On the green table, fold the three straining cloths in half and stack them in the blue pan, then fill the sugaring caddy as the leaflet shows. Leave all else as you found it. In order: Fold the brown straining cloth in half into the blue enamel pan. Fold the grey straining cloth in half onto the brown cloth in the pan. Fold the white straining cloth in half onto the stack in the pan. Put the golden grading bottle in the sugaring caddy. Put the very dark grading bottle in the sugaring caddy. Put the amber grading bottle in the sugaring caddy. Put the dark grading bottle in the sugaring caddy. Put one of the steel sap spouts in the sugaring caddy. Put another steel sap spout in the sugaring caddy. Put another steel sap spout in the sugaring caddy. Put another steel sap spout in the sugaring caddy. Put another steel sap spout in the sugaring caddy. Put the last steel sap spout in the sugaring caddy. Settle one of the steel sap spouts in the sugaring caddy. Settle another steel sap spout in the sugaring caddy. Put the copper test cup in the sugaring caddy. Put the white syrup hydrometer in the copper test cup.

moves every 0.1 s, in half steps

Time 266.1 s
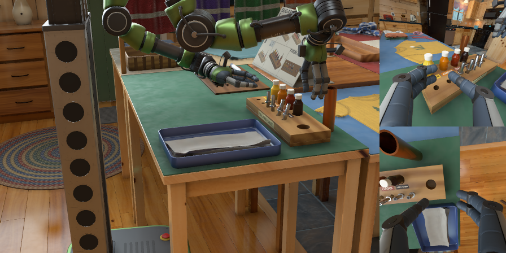C521 R584600584500600500523500403053t500465645i512534647m488534646e502554576 L551617663591520464463499407021t500519644i512481646m488481646e433563688

L486480605509480540500i500497501
L487484600509478540500
L488486599509480540500m500499500
L486488597509480540500
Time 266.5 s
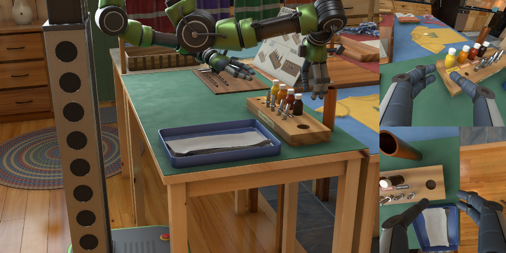C521 R584601584500600500523500403053t500465645i512534647m488534646e502554576 L550615681587543476475497403026t500522645i512479646m488479647e429562684

L486488597508480542500
L485490599508478542500
L484492601508478542500
L481494606509480540500
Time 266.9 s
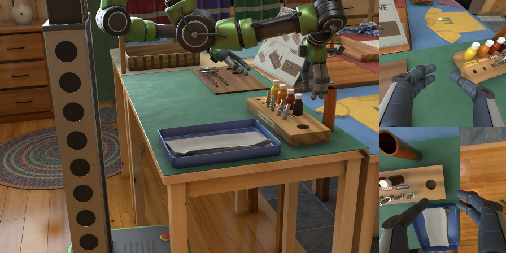C521 R584601584500600500523500403053t500465645i512534647m488534646e502554576 L547614696577562487486496401026t500522645i512479646m488479647e431562682

L475496609509480540500
L472496614510480541500
L467500618510480541500
L465502621510480541500
